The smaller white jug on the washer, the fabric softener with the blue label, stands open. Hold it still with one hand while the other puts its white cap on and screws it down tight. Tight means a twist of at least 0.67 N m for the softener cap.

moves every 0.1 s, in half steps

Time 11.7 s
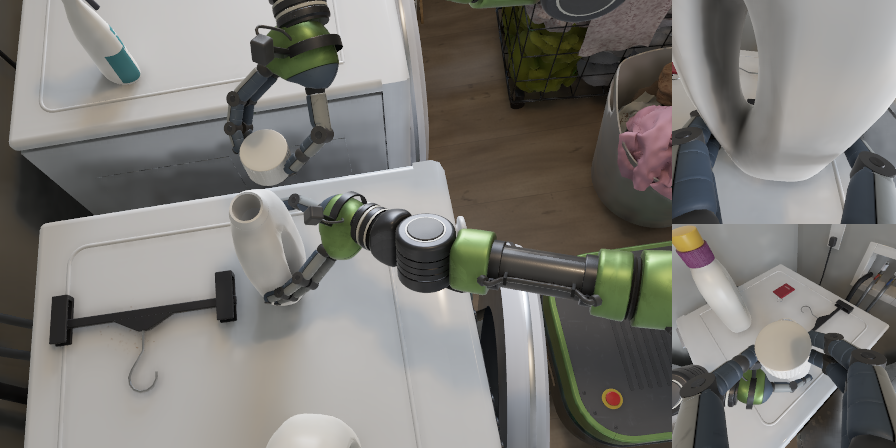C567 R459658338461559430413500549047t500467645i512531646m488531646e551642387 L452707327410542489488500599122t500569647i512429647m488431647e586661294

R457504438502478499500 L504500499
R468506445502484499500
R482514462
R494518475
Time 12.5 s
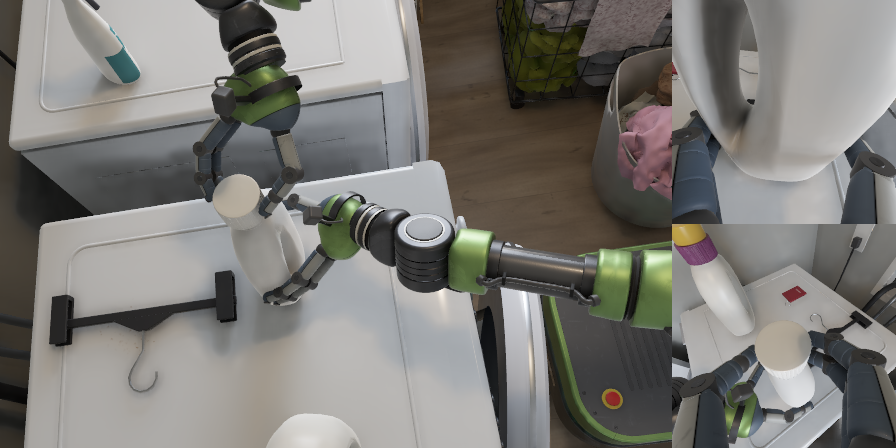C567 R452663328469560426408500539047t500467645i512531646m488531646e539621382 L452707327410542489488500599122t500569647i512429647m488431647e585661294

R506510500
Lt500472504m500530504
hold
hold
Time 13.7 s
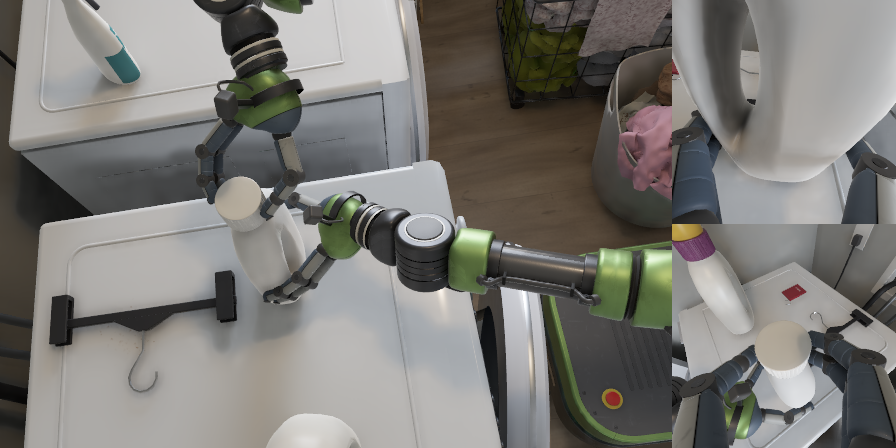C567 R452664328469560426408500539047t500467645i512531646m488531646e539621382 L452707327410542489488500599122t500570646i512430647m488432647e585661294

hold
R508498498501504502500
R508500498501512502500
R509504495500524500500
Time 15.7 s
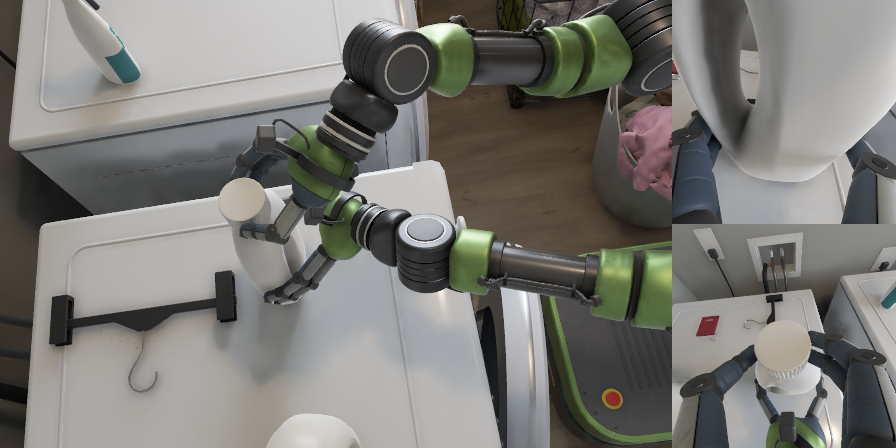C567 R453665327420560495493500600047t500466645i512531646m488531646e574662372 L452707327410542489488500599122t500570646i512430647m488432647e585660294

R501504489500552500500
R501502489500552500500
R501502489498552501500 Lt500471505i500521505
R499502490498554501500
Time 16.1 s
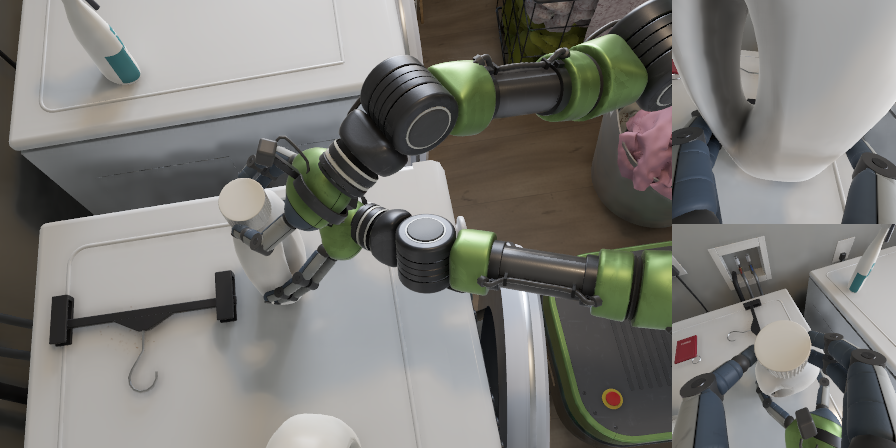C567 R453665326422560517522500598047t500466645i512531646m488531646e575661366 L452707327410542489488500599122t500570646i512430647m488432647e585660294

R499502490500554500500
R499502490500552500500
R499502490500552500500
R499502490500552500500
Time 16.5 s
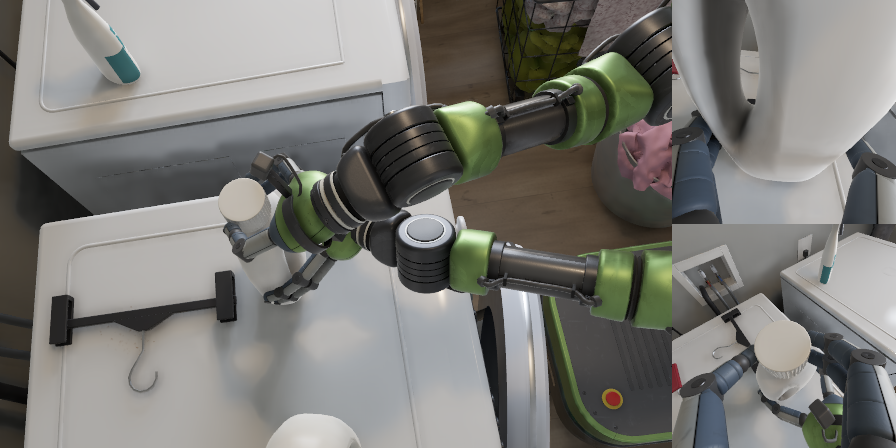C567 R453665326429560536545500589047t500466645i512531646m488531646e573657359 L452707327410542489488500599122t500570646i512430647m488432647e585660294

R497502490500554500500
R498502492500554500500
R498500492500554500500
R498500492500544500500
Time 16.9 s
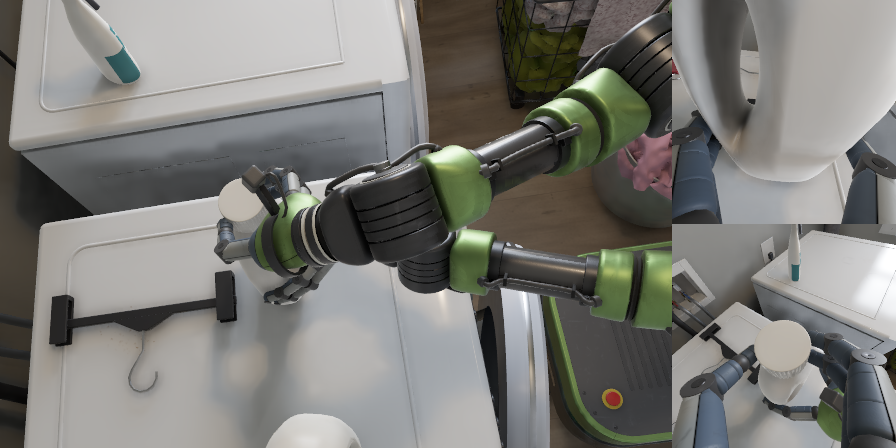C567 R453665325444560557572500570047t500466645i512531646m488531646e568649351 L452707327410542489488500599122t500570646i512430647m488432647e585660294

hold
hold
hold
hold
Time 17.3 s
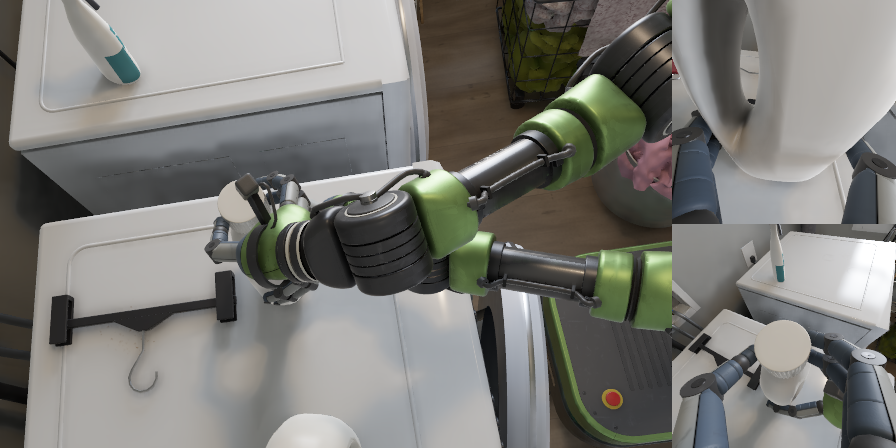C567 R453665325452560564579500561047t500466645i512531646m488531646e565645348 L452707327410542489488499599122t500570646i512430647m488432647e585661294

hold
Rt500514497i500488497m500488497 Lm500530504
Rt500501500i500499500m500499500
Rt500499500i500501500m500501500
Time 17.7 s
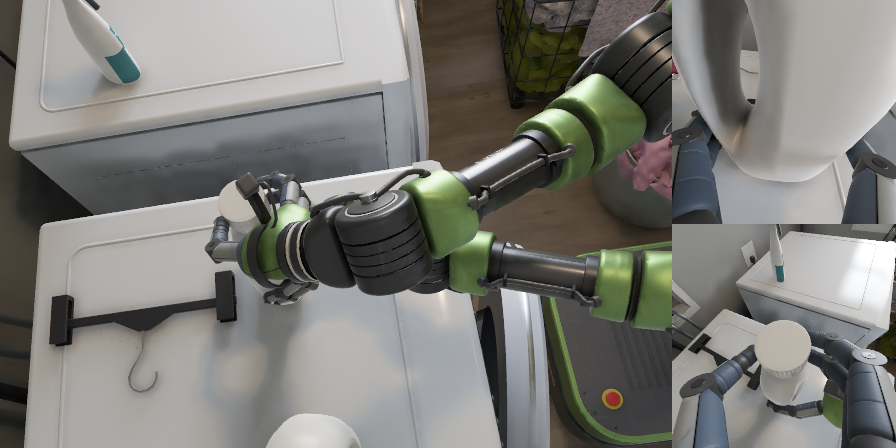C567 R453665325452560564579500561048t500466645i512531646m488531646e565644348 L452707327410542489488499599122t500570646i512430647m488432647e585661294

R502500499500496500500t500497500i500502500m500502500
R503500501500482500500t500496500i500503500m500503500
R506500505500462500500t500492500i500508500m500508500
R505500509500436500500t500494500i500509500m500510500
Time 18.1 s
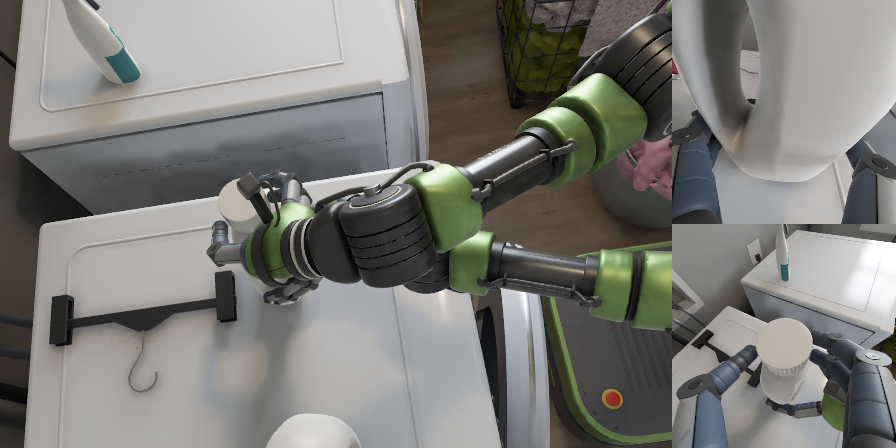C567 R453666325447560560574499567057t500461645i512536646m488536646e567648350 L452707327410542489488500599122t500570646i512430647m488432647e585660294

R506498513500412500500m500507500
R505496515498398501500i500503500m500503500
R507494515499390503500
R504494513499388503500
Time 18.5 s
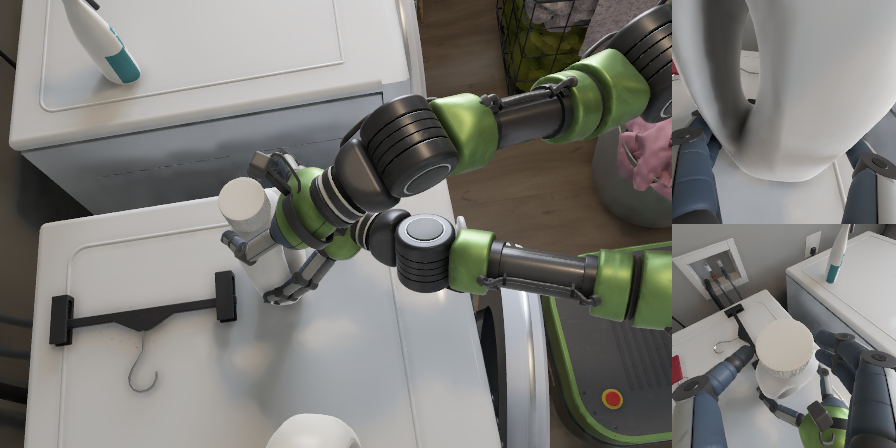C567 R453666326428561532540499592067t500458645i512543646m488542646e574660363 L452707327410542489488500599122t500570646i512430647m488432647e585660294

R503496510499388503500t500501500
R499496509499386503500t500505500i500496500m500497500
R498494507496388501500t500503500
R498492507496402501500t500506500i500495500m500495500
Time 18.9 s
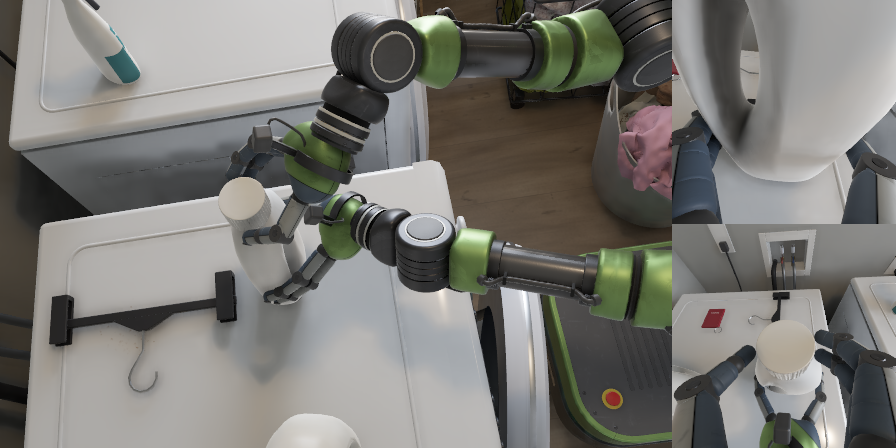C567 R453666327423561479473499596063t500461645i512540646m488541646e570660375 L452707327410542489488500599122t500570646i512430647m488432647e585660294

R500492506496422501500t500514498i500489499m500489499
R501494504498450501500t500507500i500493500m500493500
R502496499500476500500t500504501m500499501
R503498497500504500500t500505500i500496500m500495500
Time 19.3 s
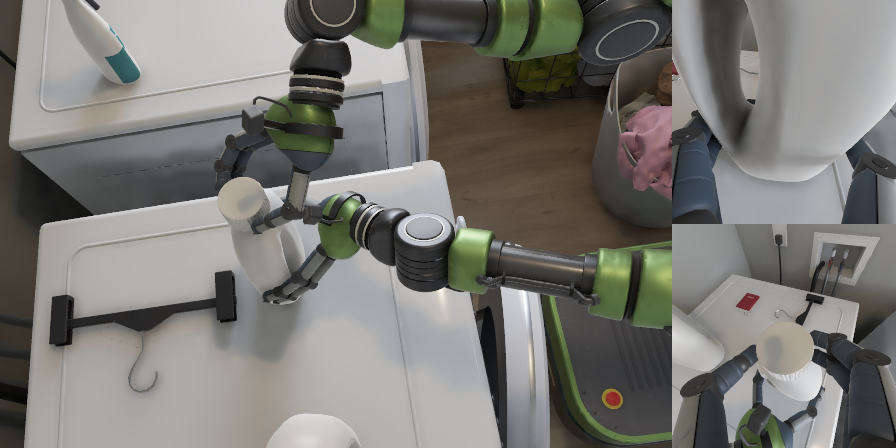C567 R452666327435560453442500581051t500467645i512535646m488536646e562654379 L452707327410542489488500599122t500570646i512430647m488432647e585660294

R505498494502526499500t500517496i500488498m500487498
R506500492502552499500t500527491i500479496m500478495
R505500490499570498500t500527491i500478495m500477495
R505500490500584500500t500527490i500477494m500476494
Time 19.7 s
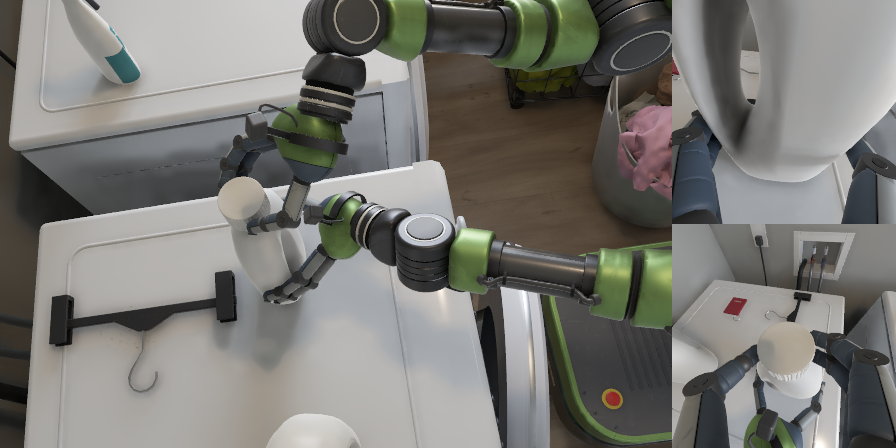C567 R453666327427561469460500592048t500470644i512534646m488535646e568658377 L452707327410542489488500599122t500570646i512430647m488432647e585660294

R505500490500590500500t500526491
R505500488501592502500i500477494
R503500489499592503500m500476494 Li500519505m500531504
R501500489499592503500
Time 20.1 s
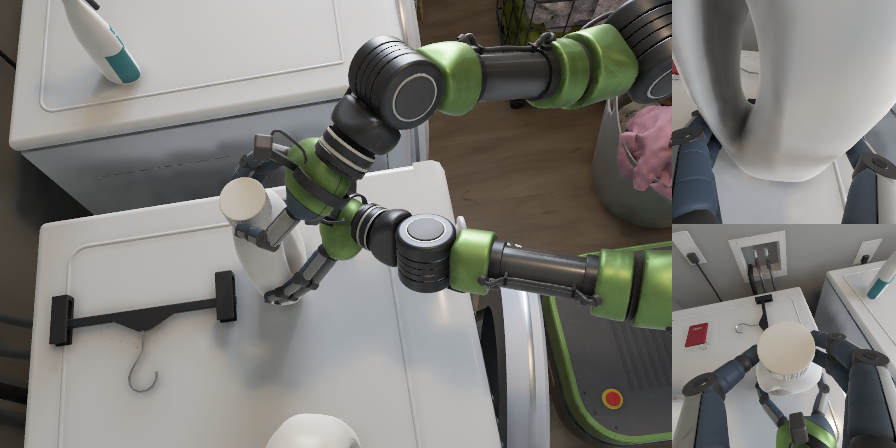C567 R453666326421561508509499600048t500470644i512534646m488535646e574661369 L452707327410542489488500599122t500570646i512430647m488432647e585660294

R501500489499592503500
R499500490501592502500
R499500490501586502500t500520494i500482496m500482496
R500500494501562502500t500507498i500494499m500494499
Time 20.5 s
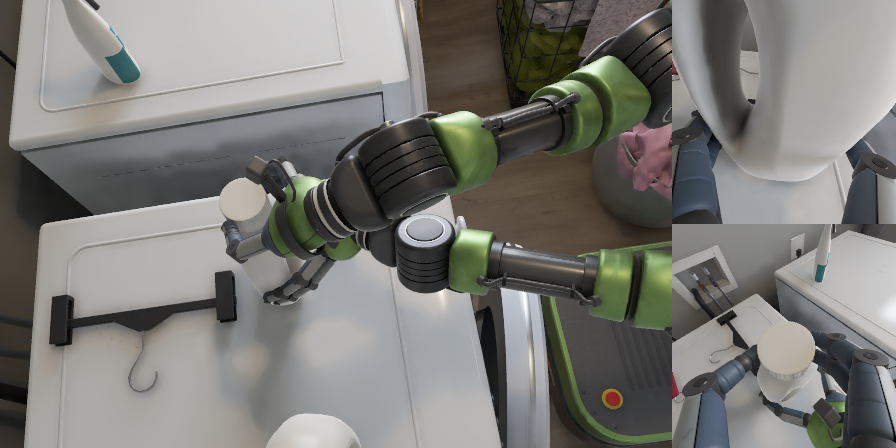C567 R452666326431561540550500586048t500470644i512534646m488535646e571655357 L452707327410542489488500599122t500570646i512430647m488432647e585660294

Rt500499500i500501500m500501500
Rt500498500i500502500m500502500
R504500501500502500500t500497500i500503500m500503500
R505500503500486500500t500496500i500504500m500504500
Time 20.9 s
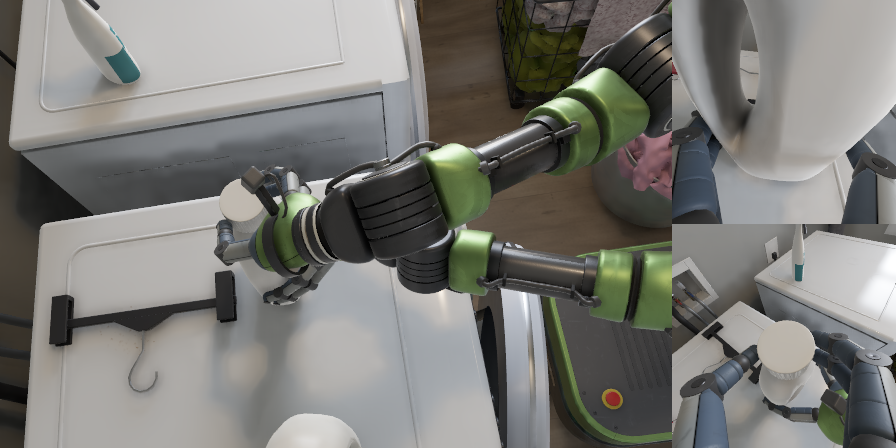C567 R452666325441560554567500574053t500467644i512537646m488538646e569652353 L452707327410542489488500599122t500570646i512430647m488432647e585661294

R506498505500468500500t500490501i500507500m500506500
R506498506499444498500i500505500m500503500
R506498511499422498500i500503500m500502500
R506496511500408500500
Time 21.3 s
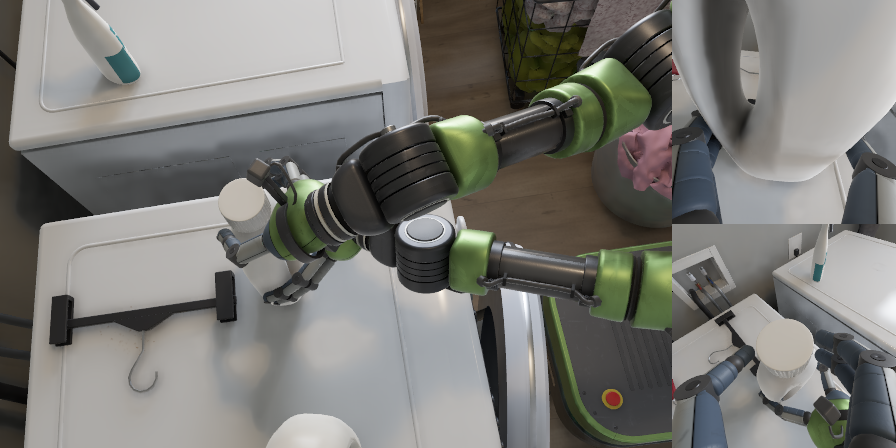C567 R453666325430561538547499588067t500458645i512542646m488542647e573657360 L452707327410542489488500599122t500570646i512430647m488432647e585660294

R504496511499402503500
R503496510499400503500
R500496508499400503500t500501500i500499500m500499500
R498494507498400501500t500505500i500496500m500496500
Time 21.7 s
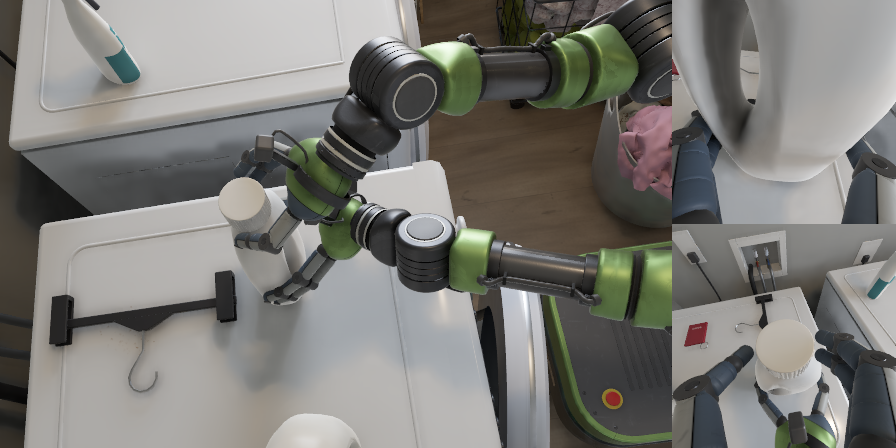C567 R453667326421561497495499600067t500457645i512542646m488542647e574662371 L452707327410542489488500599122t500570646i512430647m488432647e585660294

R498494507498402501500t500503500m500497500
R498494507498414501500t500506500i500495500m500495500
R500494506498430501500t500514498i500489499m500489499
R501494504498454501500t500507500i500493500m500493500
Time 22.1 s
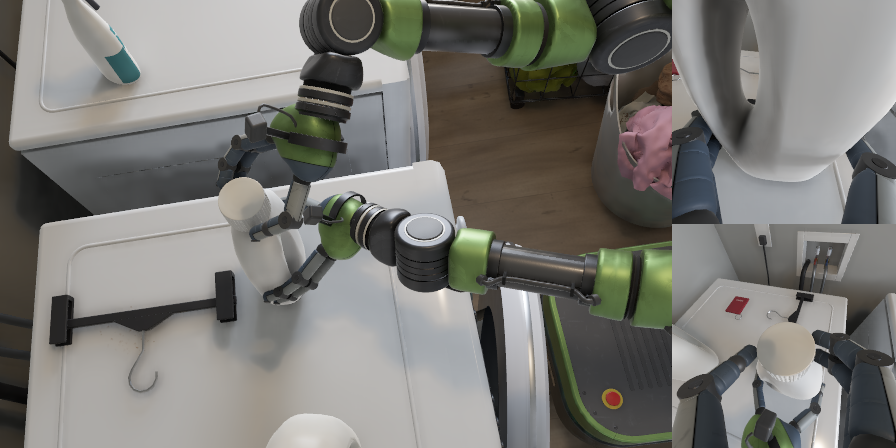C567 R452666327429560463453499588059t500462645i512538646m488538647e565656378 L452707327410542489488500599122t500570646i512430647m488432647e585660294

Rt500505500m500500501
Rt500506500i500496500m500495500
Rt500517496i500488498m500486498
Rt500527491i500479495m500477494
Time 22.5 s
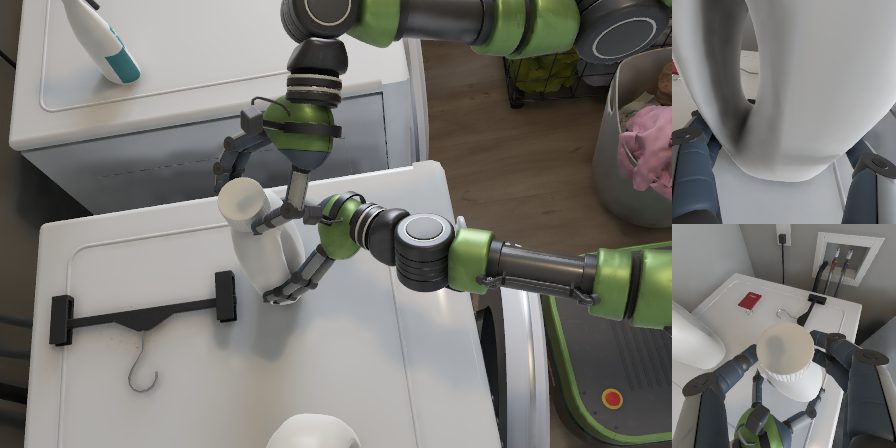C567 R452666327436560452440500580050t500468645i512534647m488535647e562653379 L452707327410542489488500599122t500570646i512430647m488432647e585660294

Rt500527490i500478494m500477494
Rt500528490i500477494m500475493
hold
hold
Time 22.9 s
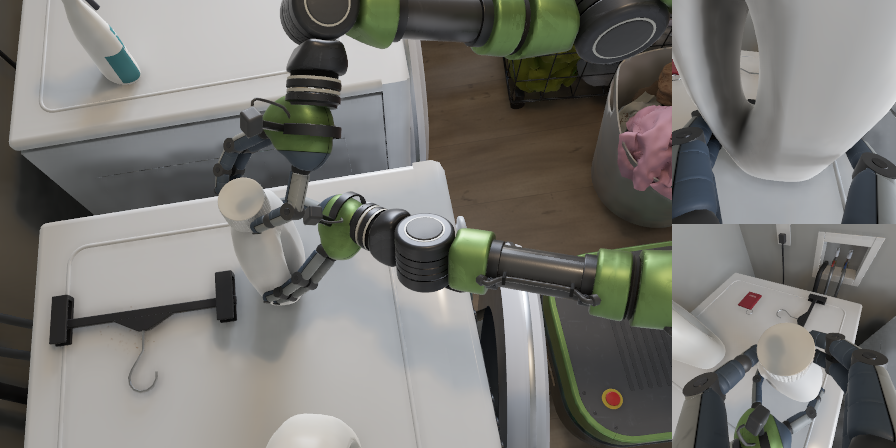C567 R452666327436560452440500580047t500469645i512533646m488535647e561653379 L452707327410542488487500599122t500570646i512430647m488432647e585660294

hold
R503496503
hold
hold
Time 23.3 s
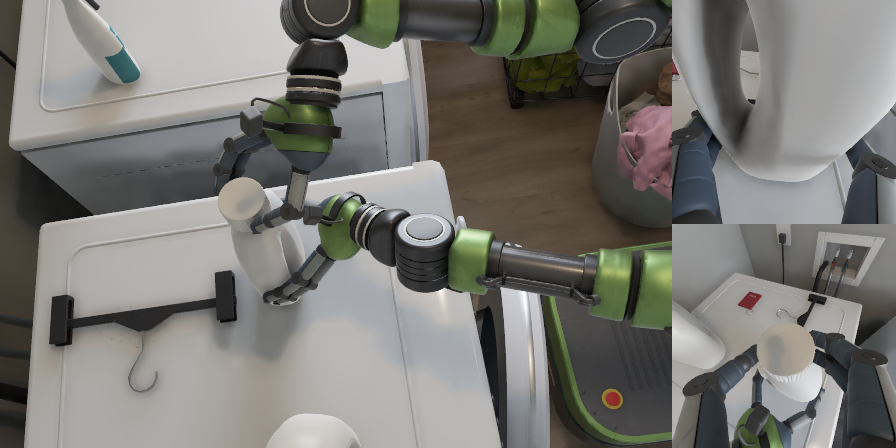C567 R452666327436560452440500580047t500469645i512533646m488535647e561653379 L452707327410542488488501599122t500570646i512430647m488432647e585660294

hold
R503496501500510500500
R504498499500524500500
R505500496500544500500
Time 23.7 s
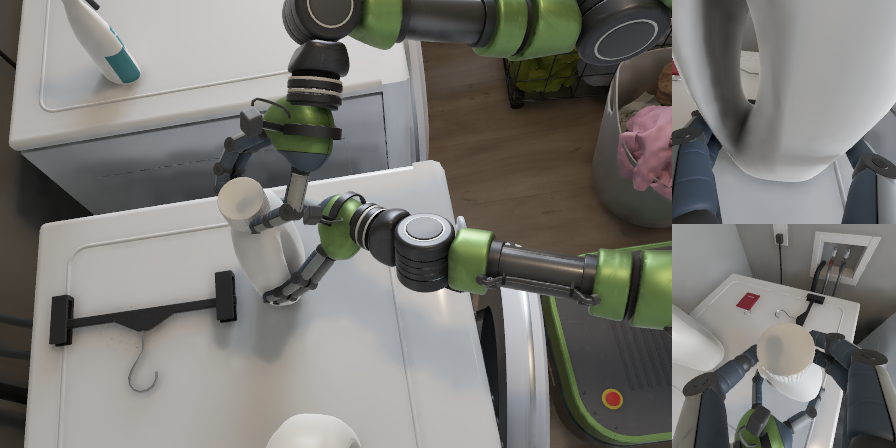C567 R452666327434560455444500583047t500469645i512533646m488535647e563654379 L452707327410542488488501599122t500570646i512430647m488432647e585660294

R507500496500560500500
R506500494500568500500
R506500494500572500500
R505500494500574500500
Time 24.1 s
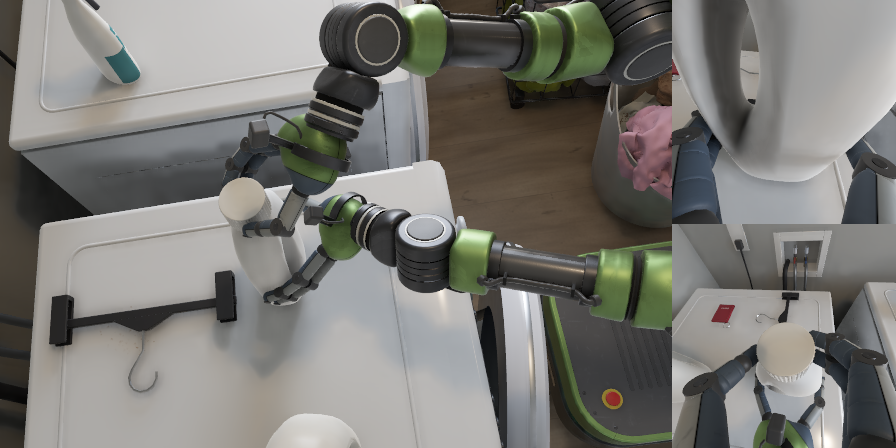C567 R452666326423561480474500597047t500469645i512533646m488534647e571660375 L452707327410542489488501599122t500570646i512430647m488432647e585660294

R505500494498576501500
R505500494499576503500
R504500492499572503500
R502500493501562502500
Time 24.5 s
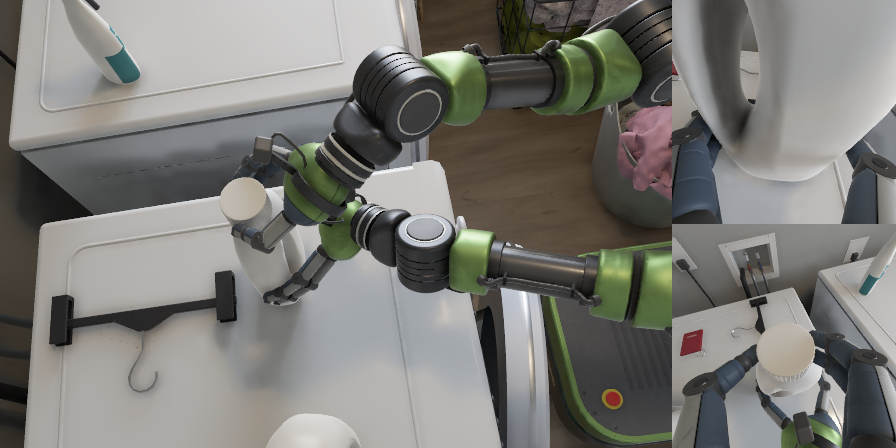C567 R452666326421560512515500599047t500469645i512533646m488534647e575661368 L452707327410542489488501599122t500570646i512430647m488432647e585660294

R501500496500552500500
R501498496500540500500 Li500518505m500532504
R503498497500534500500
R503498497501532502500
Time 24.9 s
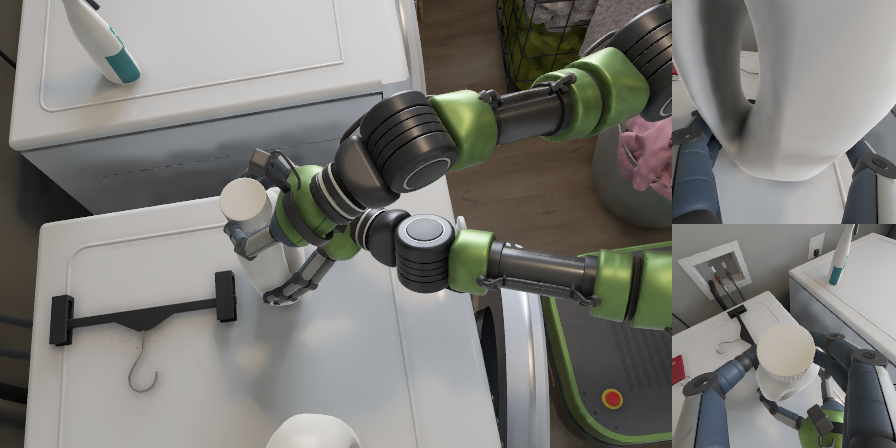C567 R452666326426560530538500593047t500469645i512533646m488535647e574659362 L452707327410542489488500599122t500570646i512430647m488432647e585660294

R503498497501530502500
R501498497500530500500
R501498497500530500500
R501498497500530500500
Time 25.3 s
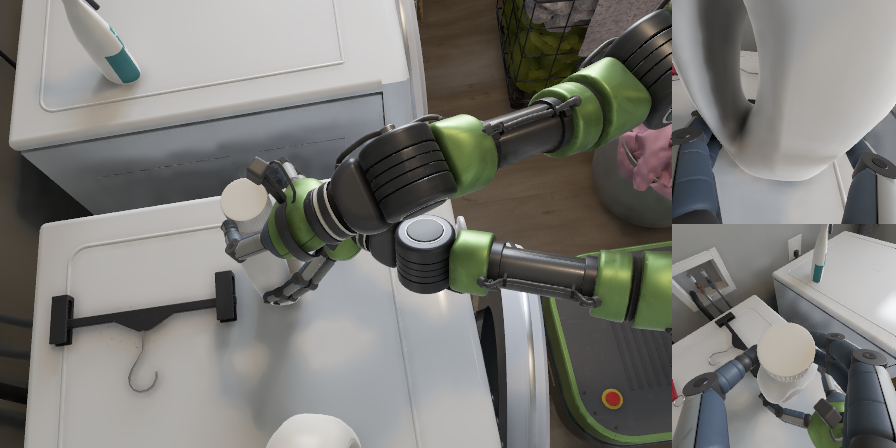C567 R452666326433560543554500584047t500470644i512533646m488535647e572656358 L452707327410542489488500599122t500570646i512430647m488432647e585661294

R501498497498530501500
R501498496498532501500
R501498497498532501500t500525492i500476493m500474493
R501498497500526500500
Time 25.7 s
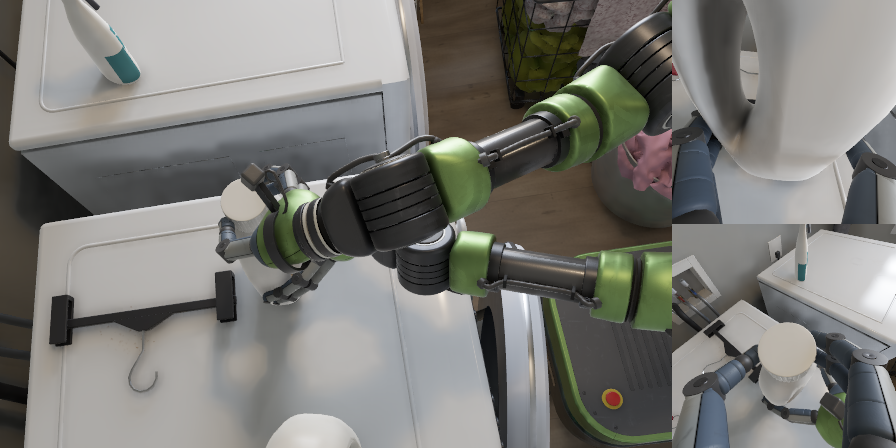C567 R452666326439560552565500576047t500471644i512534647m488536647e569652354 L452707327410542490489500599122t500570646i512430647m488432647e585661293

R503498497500520500500
R504498499500516500500
R504498499499516503500
R502498499498516501500
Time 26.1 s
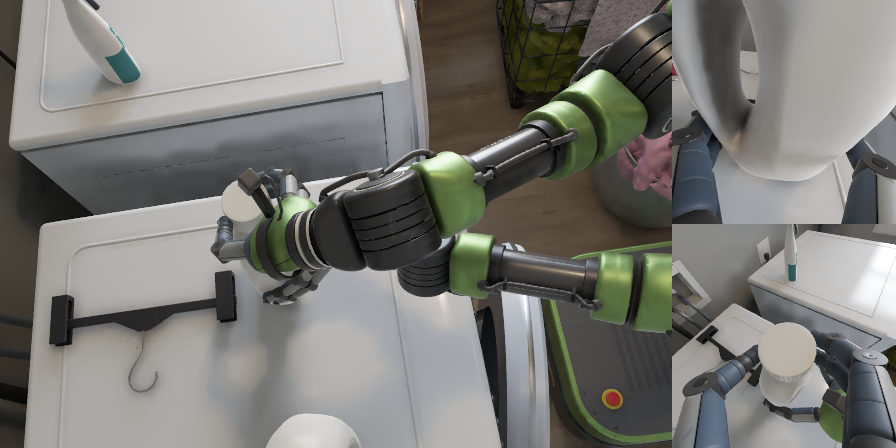C567 R452666326445560558572499569047t500471644i512534647m488536647e568649351 L452707327410542491490500599122t500570646i512430647m488432648e586661293

R502498499498514501500
hold
hold
hold
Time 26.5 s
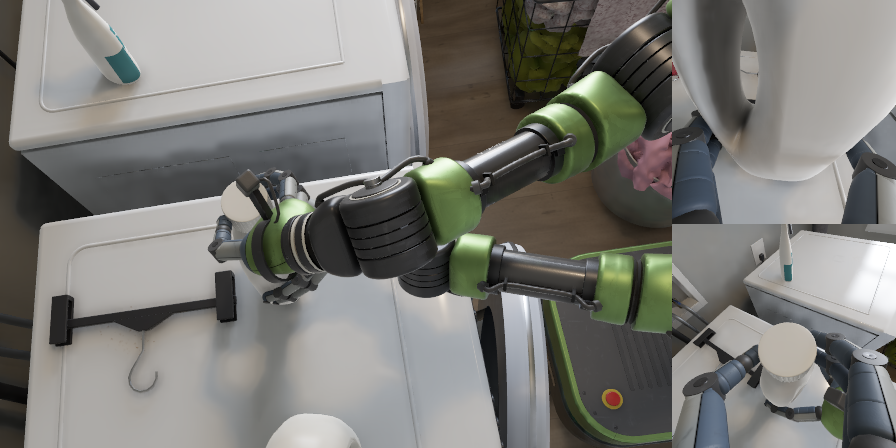C567 R452666326447560560574500567047t500471644i512534647m488536647e567648350 L452707327410542491490500600122t500570646i512430647m488432648e586661293

hold
Rt500512497i500487497m500486497 Lt500486504i500509503m500516504
Rt500499500i500499500m500499500 Lt500501500i500500501m500500501
Rt500498500i500501500m500501500 Lt500501500i500499500m500498500
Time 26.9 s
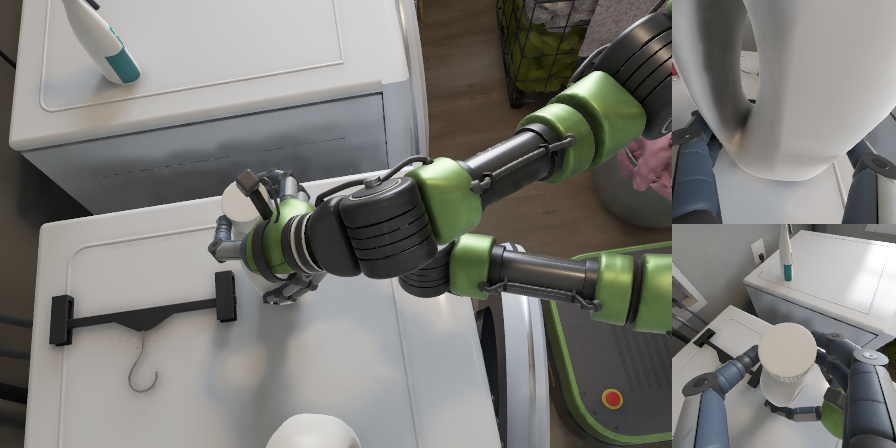C567 R452666326447560560575500567048t500470644i512534647m488536647e567647350 L452707327410542491490500599124t500571645i512429647m488432648e586661293

Rt500498500i500503500m500503500 Lt500502501i500498500m500497500
Rt500497500i500504500m500503500 Lt500502501i500498499m500497499
R502498499501504502500t500493501i500505500m500505500 Lt500503500i500496499m500496499
Rt500491501m500502499 Lt500503499i500496498m500496498
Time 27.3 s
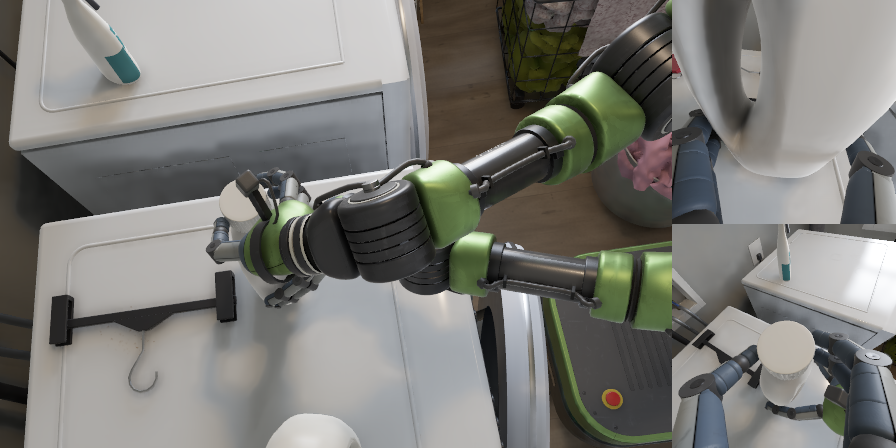C567 R452666325448560561576500565056t500466644i512538647m488540647e566647350 L452708327410542489488500599126t500576645i512425646m488428647e586661294

R504498501t500492501i500501499m500499499 Li500498499
Rt500495501 Lt500501499i500501500
Rt500499501i500499500 Lm500498500
R506490500500496500500t500492500i500509500m500508500 L509494501t500505497i500496498m500494497
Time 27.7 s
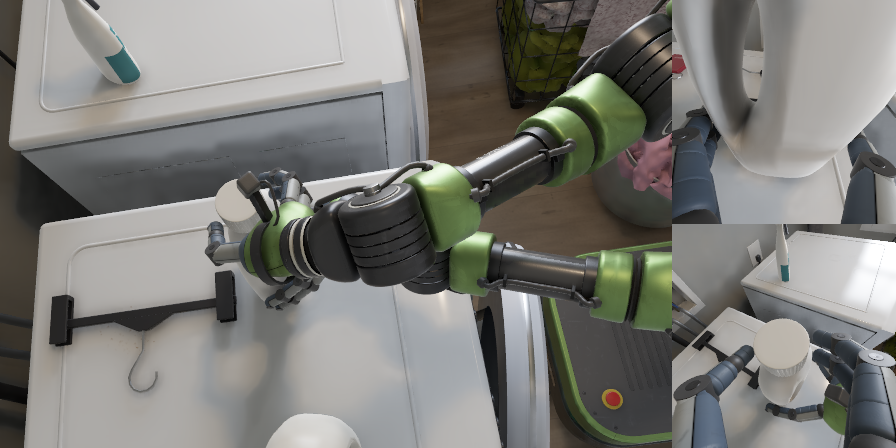C567 R452666325448560561577500564064t500458645i512539646m488539646e566647349 L452708327410542489488500599126t500577644i512424645m488425646e586661294

R513474496500488500500t500488500i500514500m500514500 L520492502
R526454496500478500500 L535490506
R542432506501468502500m500508500 L553484508
R557422526501462502500i500503500 L568478508i500499499
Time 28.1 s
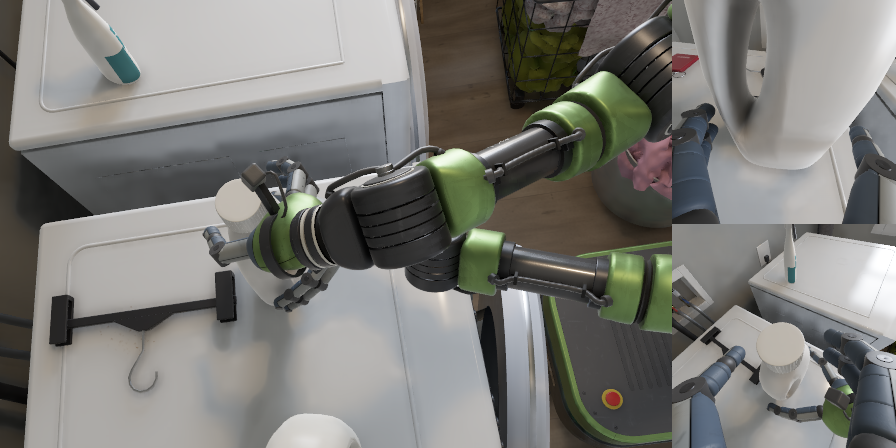C567 R455661325443560556570500571088t500447646i512552646m488552646e570651352 L456707327410542489488500599126t500582642i512420643m488420643e590664293

R564422549501458502500 L574474508
R567436571503456501500 L574472508
R563452587503454501500 L570470509
R560466596503454503500 L568468510
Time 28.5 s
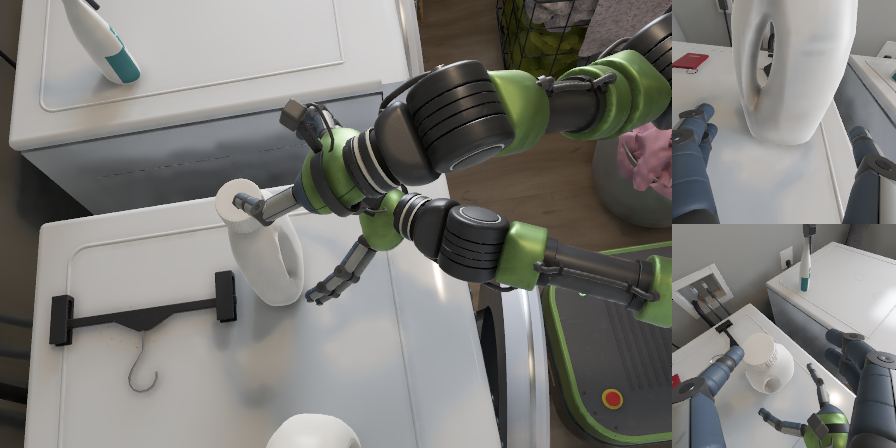C567 R463651332432559543554501584089t500446646i512553647m488553647e577661362 L466703329410542489488500599126t500582642i512419643m488419643e602670291

R558478603501454504500 L568466508
R553486601501458502500 L563468507
R547494590501462502500 L557470507
R538498574503468501500 L548474506
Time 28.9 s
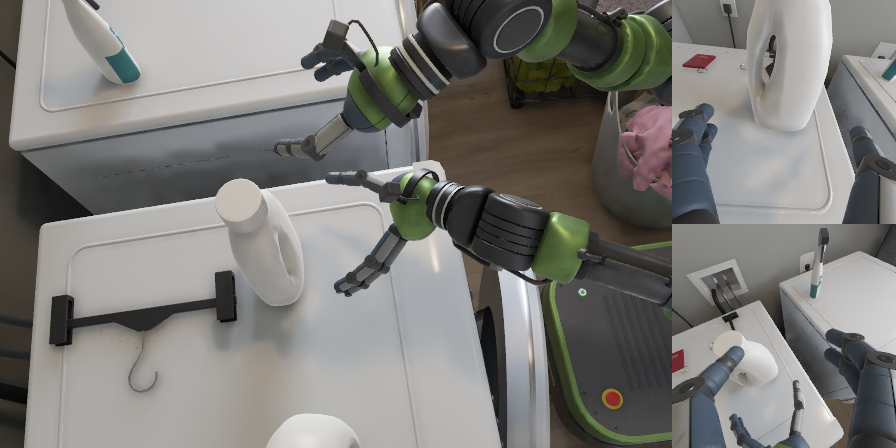C567 R473647349422558523529501596089t500446645i512553647m488553647e585669375 L477698330410542489488500599126t500582642i512419643m488419643e611674289

R528502556503476501500 L537478503
R520502538501484502500 L525484500
R511500522500492500500
R507500508
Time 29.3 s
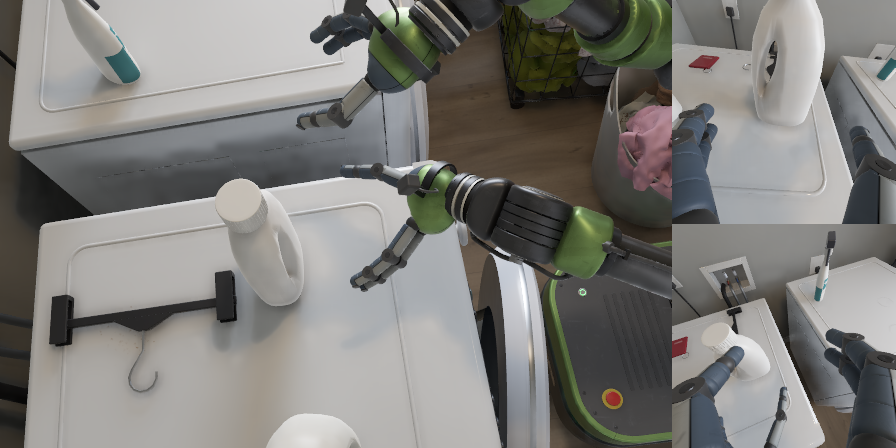C567 R476647356419557514518500598089t500446645i512553647m488553647e589671380 L482695331410542489488500599126t500582642i512419643m488419643e615675288

hold
hold
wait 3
R501500497 L501500502
hold
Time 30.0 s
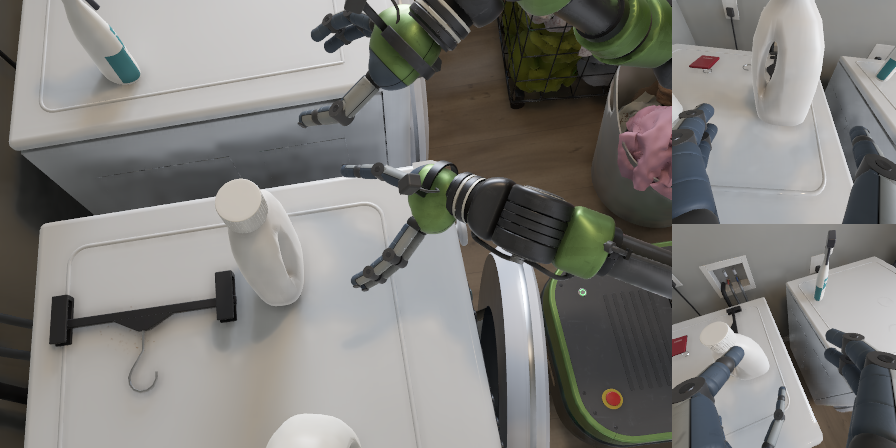C567 R476647357419557514517500598089t500446645i512553647m488553647e589671380 L482695331410542489488500599126t500582642i512419643m488419643e615675288

hold
hold
hold
hold
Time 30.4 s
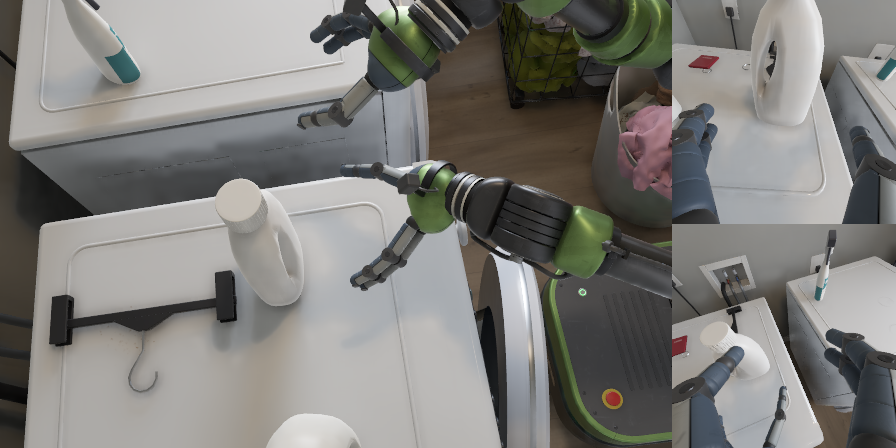C567 R476648356419557514518500598089t500446646i512553647m488553647e589671380 L482695331410542489488500599126t500582642i512419643m488419643e615675288

hold
hold
hold
hold
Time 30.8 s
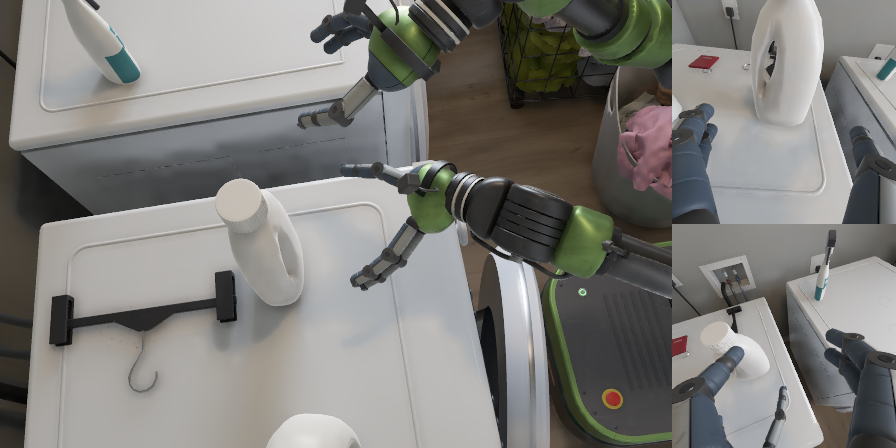C567 R476648356419557514518500598089t500446646i512553647m488553647e589671380 L482695331410542489488500599126t500582642i512419643m488419643e615675288

done
